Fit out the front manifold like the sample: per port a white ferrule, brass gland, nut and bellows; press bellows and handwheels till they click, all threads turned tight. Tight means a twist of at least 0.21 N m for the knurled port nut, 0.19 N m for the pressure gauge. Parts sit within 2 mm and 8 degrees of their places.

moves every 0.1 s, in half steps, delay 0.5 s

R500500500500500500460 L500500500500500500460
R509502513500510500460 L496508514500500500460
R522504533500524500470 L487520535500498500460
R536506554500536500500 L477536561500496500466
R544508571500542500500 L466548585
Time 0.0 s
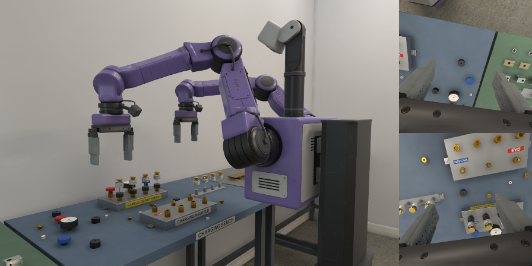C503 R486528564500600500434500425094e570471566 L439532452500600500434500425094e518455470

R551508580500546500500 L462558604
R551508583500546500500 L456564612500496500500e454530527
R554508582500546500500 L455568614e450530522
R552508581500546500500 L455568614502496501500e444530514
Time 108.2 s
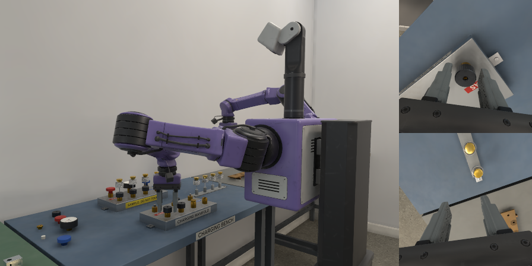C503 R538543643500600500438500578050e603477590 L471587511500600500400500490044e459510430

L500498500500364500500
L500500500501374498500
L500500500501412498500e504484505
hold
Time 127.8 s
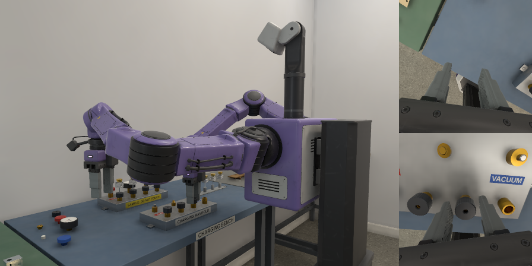C503 R494586537500600500534500594044e558486569 L430557458500600500532500595045e477520391

R500498500500364500500e501510510
R500500500500364500500
R500500500500364500500
R500500500500364500500
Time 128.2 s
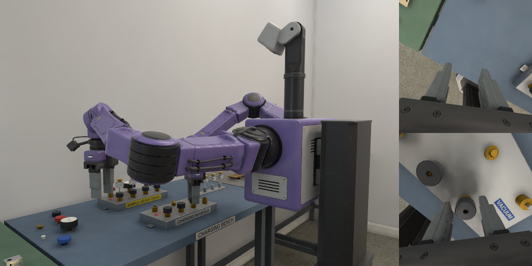C503 R494586537500600500458500591044e558489571 L430557458500600500532499595045e477520391

R500500500500366500500e500506504
R502500501500366500500
R500500500500364500500
R500500500501388498500
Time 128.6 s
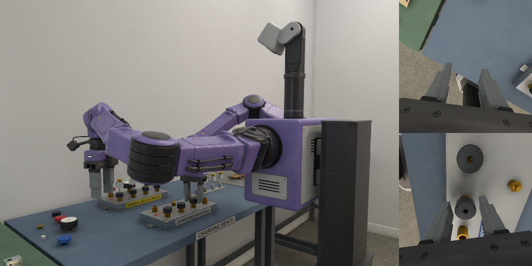C503 R494586537500600500406499535044e559491573 L430557458500600500532499595045e477520391

R500500500500430500500
R500500500500468500500
hold
hold
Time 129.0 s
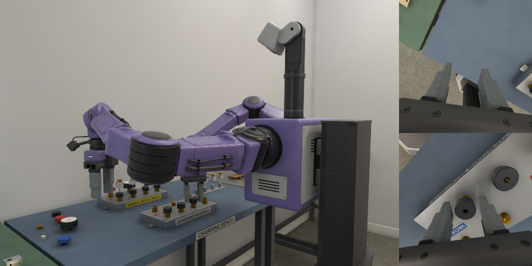C503 R494586537499600500409500459044e559492575 L430557458500600500532500595045e477520391

hold
R502500501500500500460
R502500501500500500460
R500500500500500500469
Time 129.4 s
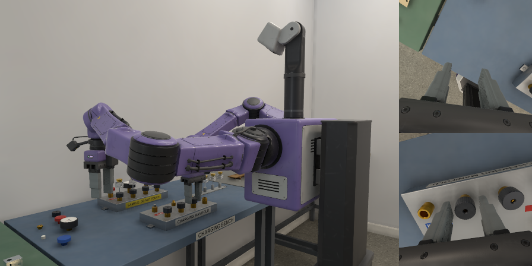C503 R494586537500600500433500426044e559493576 L430557458500600500532500595045e477520391

hold
R500500500500508500500
R500500500500546500500
R500500500500588500500
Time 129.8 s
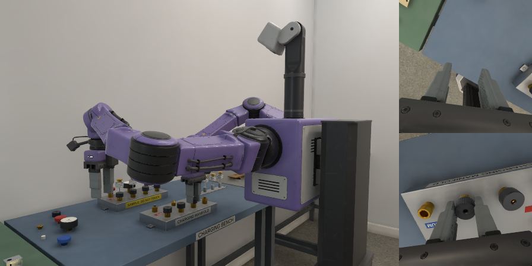C503 R494586537500600500433500426031e559493576 L430557458500600500532499595045e477520391

R500500500500620500500e498490492
R500500500500634500500
R500500500500640500500
R500500500500640500500
R500500500500640500500e499488487
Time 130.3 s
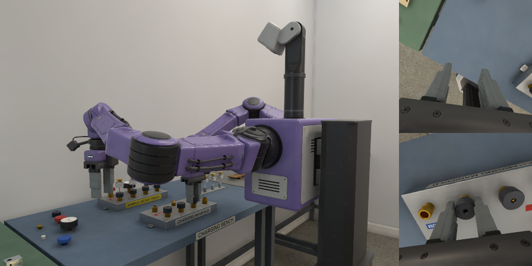C503 R494586537500600500428500430031e559493575 L430557458500600500532500595045e477520391

R500500500500640500500
R500500500500642500500
R500500500500642500500
R500500500500640500500e499486487
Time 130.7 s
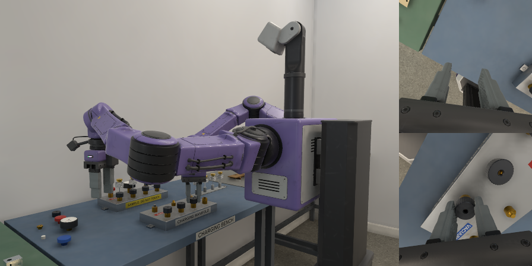C503 R494586537500600500400500496031e559492574 L430557458500600500532500595045e477519391

R500500500500640500500
R500500500500640500500
R500500500500640500500e499484483
R500500500500640500500
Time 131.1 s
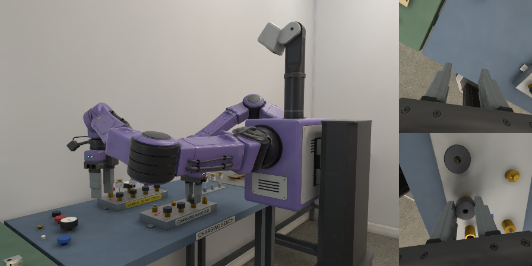C503 R494586537500600500428500569031e559490573 L430557458500600500532499595045e477520391

R500500500500640500500
R500500500500642500500e499482480
R500500500500642500500
R500500500500640500500
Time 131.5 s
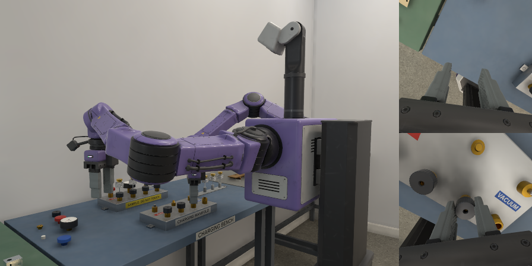C503 R494586537500600500501500600031e558488571 L430557458500600500532500595045e477520391

R500500500500640500500e498480473
R500500500500640500500
R500500500500640500500
R500500500500640500500e499480464
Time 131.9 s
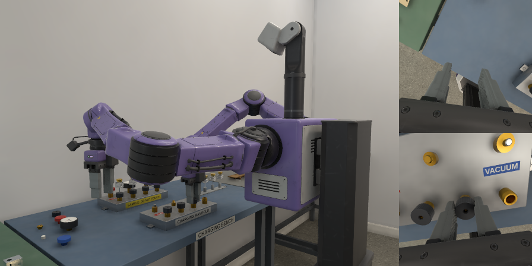C503 R494586537500600500573500568031e558486567 L430557458500600500532499595045e477520391

R500500500500640500500
R500500500500640500500
R500500500500634500500
R500500500501596498500
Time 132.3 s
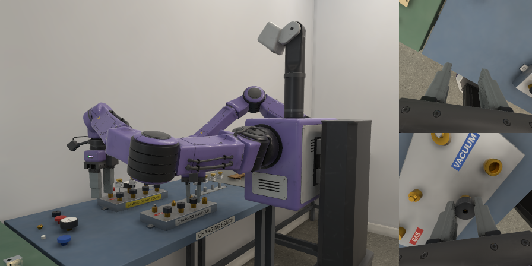C503 R494586537500600500600500494031e557483563 L430557458500600500532500595045e477519391

R500500500501552498500
hold
hold
hold
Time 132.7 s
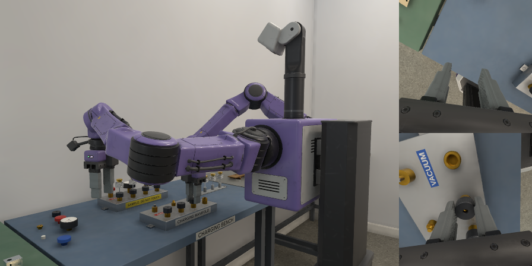C503 R494586537500600499564500423031e557479557 L430557458500600500532499595045e477520391

hold
R500500500500500500513
hold
hold
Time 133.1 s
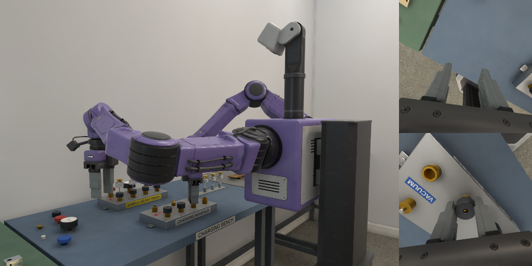C503 R494586537500600500527500404031e557478554 L430557458500600500532499595045e477520391

hold
R502500501500476500500
R502500501500436500500
R502500501499398502500e502510527
R500500500499376502500
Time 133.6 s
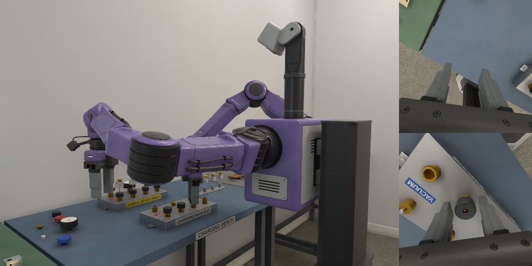C503 R494586537500600500527500404044e557478554 L430557458500600500532499595045e477520391

R500500500500366500500
R500500500500364500500
R500500500500364500500
R500500500500366500500
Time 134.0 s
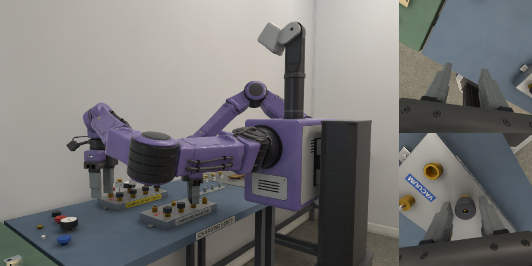C503 R494586537500600500539500408044e557479555 L430557458500600500532499595045e477520391

R502500501500366500500e503516525
R500500500500364500500
R500498500500364500500
R500500500499364502500
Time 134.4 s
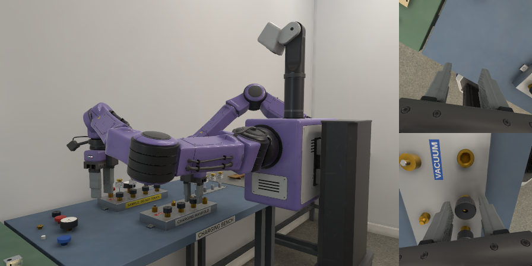C503 R494586537500600500595500468044e557482562 L430557458500600500532499595045e477520391

R500500500499364502500e503514518
R502500501500364500500
R500500500500364500500
R500500500500364500500
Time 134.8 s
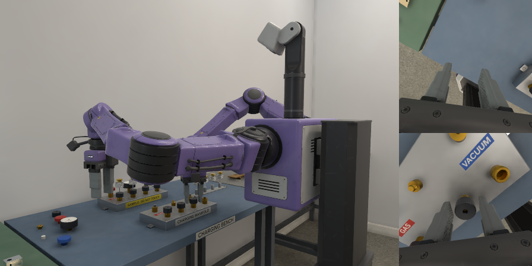C503 R494586537501600500594500534044e558485566 L430557458500600500532499595045e477520391

R500500500500366500500
R502500501500366500500e502510511
R500500500500364500500
R500500500500364500500
